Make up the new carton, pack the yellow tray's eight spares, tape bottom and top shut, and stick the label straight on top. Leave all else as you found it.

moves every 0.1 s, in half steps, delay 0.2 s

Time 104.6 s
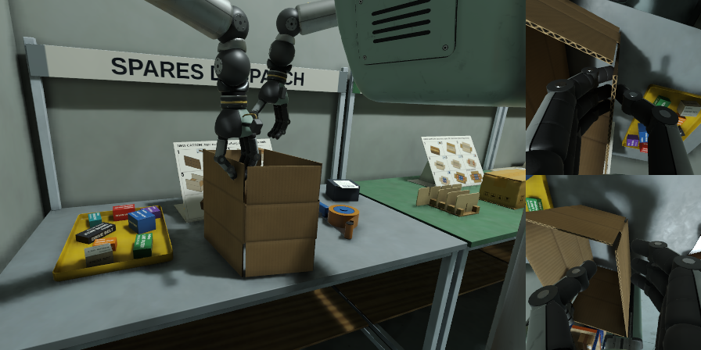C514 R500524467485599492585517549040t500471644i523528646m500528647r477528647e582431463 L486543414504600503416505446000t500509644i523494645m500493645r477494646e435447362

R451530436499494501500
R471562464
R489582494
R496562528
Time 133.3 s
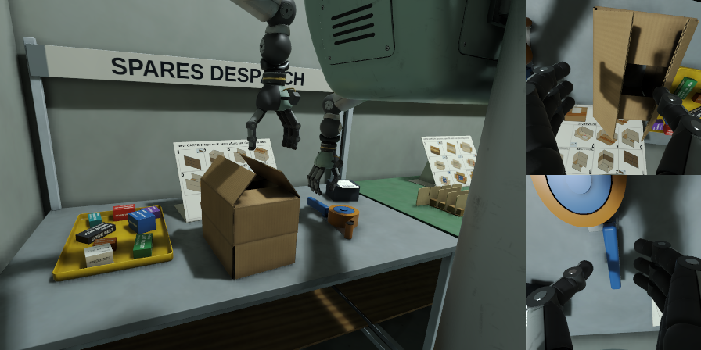C514 R561583511500600500408500462048t500467645i523532646m500532647r477532646e606473465 L507528438500600500413500451096t500557645i523444647m500444647r477444647e452430396

R500558500
R498548499i500495500m500495500r500495500e461530490
R501540496t500505500i500495500m500495500r500495500
R500518497t500505500i500496500m500496500r500496500
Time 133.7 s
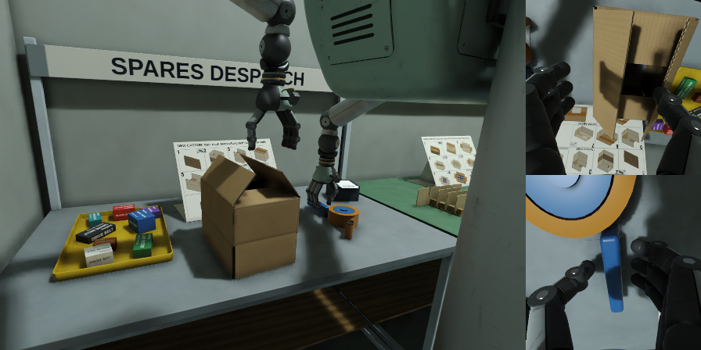C514 R561597512500600499408500461039t500470645i523527646m500527646r477527646e598481463 L507529439500600500413500451096t500557645i523444647m500444647r477444647e452430396

R501504496t500503500i500499500m500499500r500499500
Rt500511497i500495499m500494499r500495499
Rt500502500i500498500m500497500r500498500
Rt500504500i500496500m500496500r500496500
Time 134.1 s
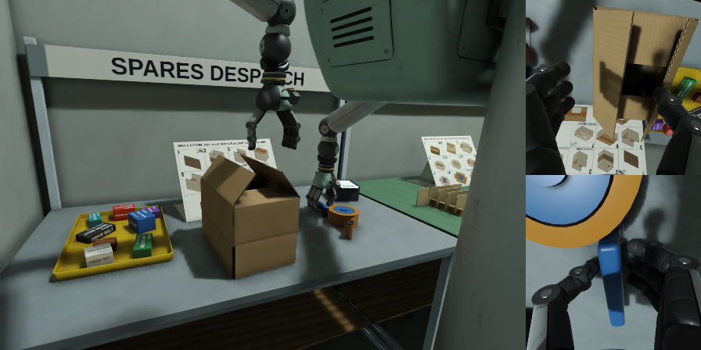C514 R561600512500600500408500461030t500475644i523524646m500523646r477524646e597483463 L507528438500600500413500451096t500557645i523444647m500444647r477444647e452430395

Rt500502502i500496501m500496501r500496501
Rt500503501m500496500
Rt500504500i500495500m500495500r500495500
Rt500499500i500494500m500495500r500495500
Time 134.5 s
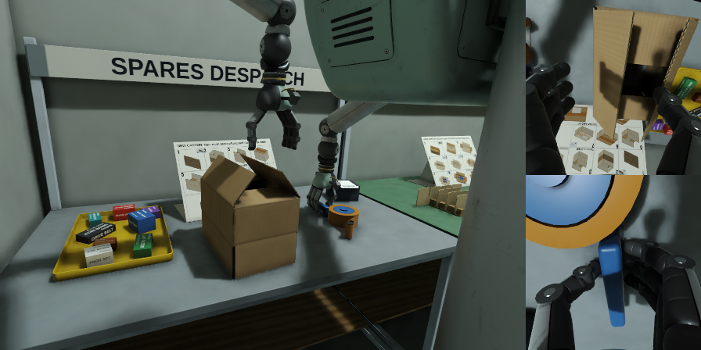C514 R561600512500600500408500461022t500479645i523519647m500518647r477519647e597483463 L507528438500600500413500451096t500557645i523444647m500444647r477444647e452430395

Rt500499500i500494500m500499500r500494500
Rt500506498i500498499m500497499r500497499
Rt500519493i500494497m500493497r500493497
Rt500529487i500489495m500487495r500489495
Rt500530485i500485494m500485494r500486494
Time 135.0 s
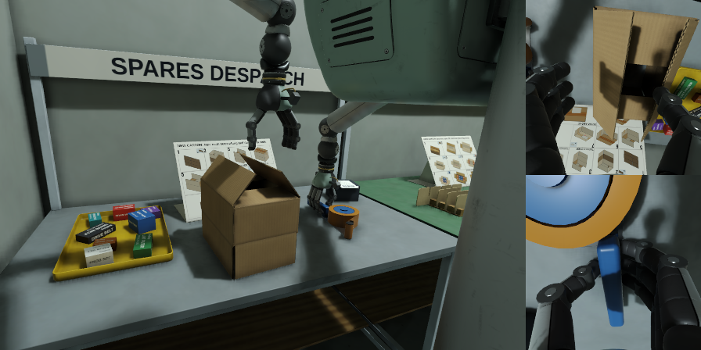C514 R561600512500600500408500461019t500479645i523515647m500516647r477516647e597483463 L507528438500600500413500451096t500557645i523444647m500444647r477444647e452430395

Ri500484494m500484494r500484494
Rt500529485
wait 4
R500494494
hold
hold
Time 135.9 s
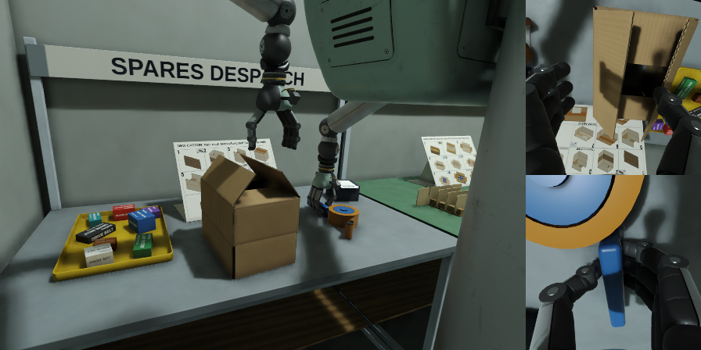C514 R561600512500600500408499461016t500482645i523515646m500515646r477516647e597483463 L507528438500600500413500451096t500557645i523444647m500444647r477444647e452430395

hold
R505478491510500503500
R507456485522500508500e604480504
R507446482526500509500e609486495
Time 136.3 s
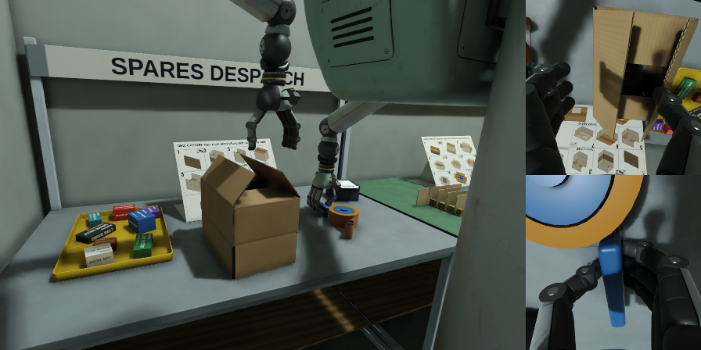C514 R561599511499600503408500460016t500482645i523515646m500515646r477516647e602481463 L506529439500600500413500451096t500557645i523444647m500444647r477444647e452430395

R508444481528500510500e597490488
R509436474532500514500
R513428466538500517500
R515422455543500518500
